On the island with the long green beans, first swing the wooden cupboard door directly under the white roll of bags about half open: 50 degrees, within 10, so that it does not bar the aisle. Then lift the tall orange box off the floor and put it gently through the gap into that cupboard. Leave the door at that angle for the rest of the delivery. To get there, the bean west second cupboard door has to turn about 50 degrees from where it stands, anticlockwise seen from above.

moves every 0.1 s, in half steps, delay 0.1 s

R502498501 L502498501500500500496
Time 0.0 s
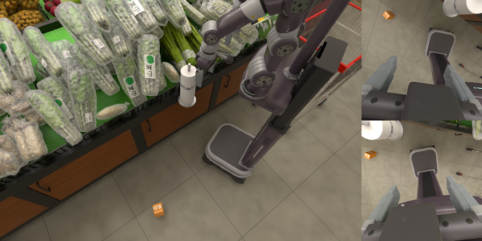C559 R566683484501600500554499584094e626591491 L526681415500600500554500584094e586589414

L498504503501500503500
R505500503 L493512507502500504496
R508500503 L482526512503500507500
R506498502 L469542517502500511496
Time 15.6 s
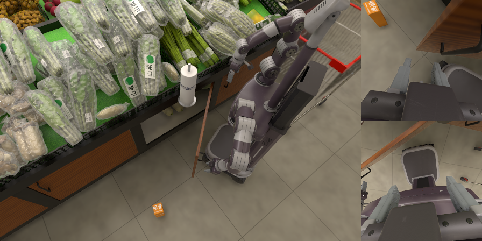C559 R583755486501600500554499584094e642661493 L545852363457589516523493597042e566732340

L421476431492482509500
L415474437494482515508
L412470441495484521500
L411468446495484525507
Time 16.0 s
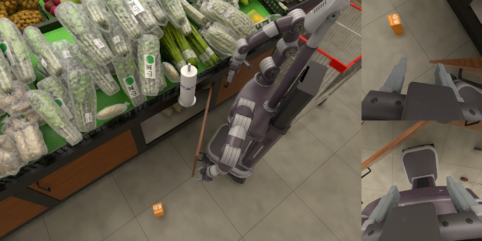C559 R584755486501600500554499584094e642661493 L527846349448585506510499599057e556728343

L410466448497484529500
L410464450500486529508
L409462452500488529500
L409460452500488529507
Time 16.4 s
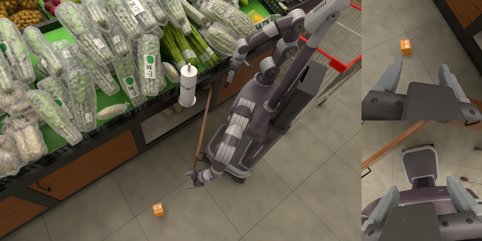C559 R584755486501600500554499584094e642661493 L507839338432573499500501600072e551728346

L411458453501488527500
L413458454500488524508
L414460453500488522500
L416462452499488519507
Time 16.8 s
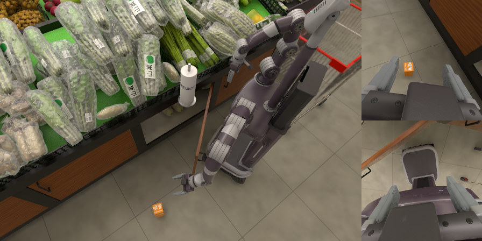C559 R583755486501600500554499584094e642661493 L488831327420560493491500600087e545729348

L426466456499488516500
L438472462498488511500
L457480475498490506500
L473486483
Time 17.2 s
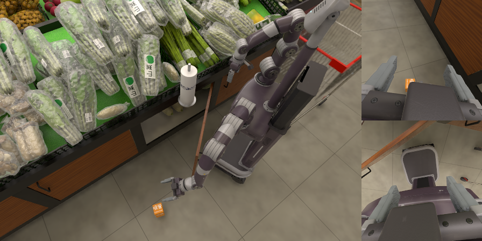C559 R583755486501600500554499584094e642661493 L475825319417553486483500599094e540731351

L488492492499496502500
hold
hold
L502500501
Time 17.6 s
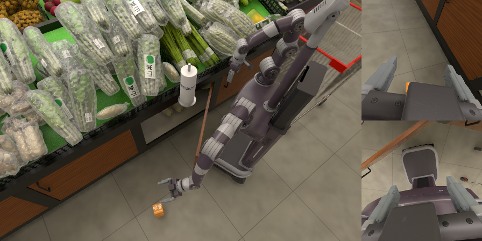C559 R583755486501600500554499584094e642661493 L473824318416553484481500598094e539731351

R499504502 L502504501
R499514502e498514499 L502512501e498514496
R502524501e500526500 L500522500e499524497
R502532501e503536499 L502532501e500536500
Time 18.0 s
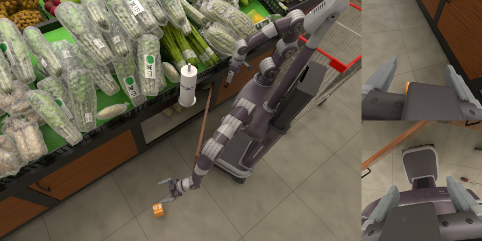C559 R583758486501600500554499584094e642664493 L473827318417553484481500598094e539734351

R502540501e498538499 L500536500e500542500
R501548503e494540498 L502546501e498550499
R501546503e494540498 L501546503e498550499
R502542501e498540499 L501542503e500544500
